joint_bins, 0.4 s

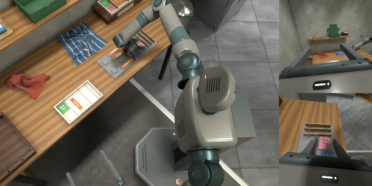R joints 58 80 -102 97 68 -93 -10, 253 -697 60, -57 -41 -71, -58 81 0, 68. L joints 37 48 4 133 -85 60 7, 525 195 589, 51 -86 -7, -85 -52 11, 128. Torso joints 879. Base. Camera 409 314 1496, -9 -40 -91, -100 4 8

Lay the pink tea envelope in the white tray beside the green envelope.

122 123 126 120 127 136 129 136 128 128 128 128 128 128 128 255 128 128 128 128
